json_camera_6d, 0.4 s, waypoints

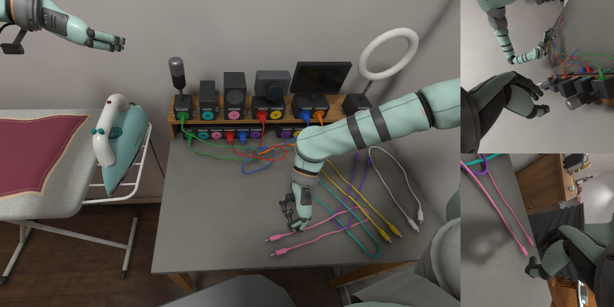R 139 165 563, -45 57 69, 24 82 -52, 11, tips 14 23 91, 15 56 91, 6 37 63. L -244 -232 457, 43 -23 87, -85 -44 30, 20, tips 13 -23 105, 18 -55 105, 4 -56 105. Base. Head -19 46. Camera 607, 3 -61 -79
{"right": {"position": [0.139, 0.165, 0.563], "rotation": [0.862, 0.073, 0.502, 0.236, 0.818, -0.524], "gripper": 0.011, "thumb": [0.014, 0.023, 0.091], "index": [0.015, 0.056, 0.091], "middle": [0.006, 0.037, 0.063]}, "left": {"position": [-0.244, -0.232, 0.457], "rotation": [-0.313, 0.869, 0.383, -0.845, -0.439, 0.305], "gripper": 0.020, "thumb": [0.013, -0.023, 0.105], "index": [0.018, -0.055, 0.105], "middle": [0.004, -0.056, 0.105]}, "base": [0.000, 0.000, 0.000], "head": [-0.332, 0.811]}

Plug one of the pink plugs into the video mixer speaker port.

{"right": {"position": [0.134, 0.207, 0.576], "rotation": [0.815, 0.046, 0.577, 0.388, 0.697, -0.604], "gripper": 0.011, "thumb": [0.014, 0.023, 0.090], "index": [0.015, 0.056, 0.092], "middle": [0.006, 0.037, 0.063]}, "left": {"position": [-0.244, -0.232, 0.457], "rotation": [-0.313, 0.869, 0.383, -0.845, -0.439, 0.305], "gripper": 0.020, "thumb": [0.013, -0.023, 0.105], "index": [0.018, -0.056, 0.106], "middle": [0.004, -0.056, 0.105]}, "base": [0.000, 0.000, 0.000], "head": [-0.332, 0.811]}
